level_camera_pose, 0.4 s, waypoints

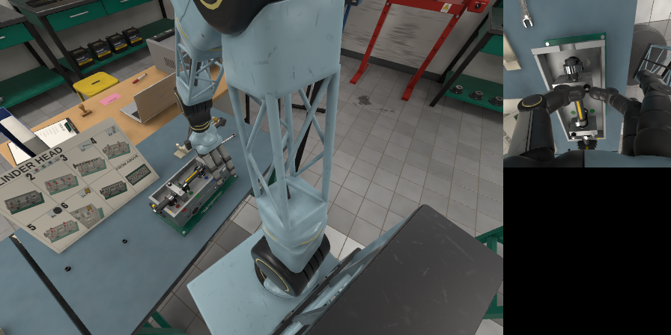R -160 625 505, 0 100 0, 72 0 -70, 5, tips 0 -15 158, 30 95 176, 0 13 161, -30 95 176. Base. Camera 780, 0 79 61, 100 0 0
R460656376500600500572500430005t500500500i500500500m500500500r500500500 B500500500

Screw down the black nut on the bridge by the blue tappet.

R460656376500600500589500455007t500499500i500500499m500501500
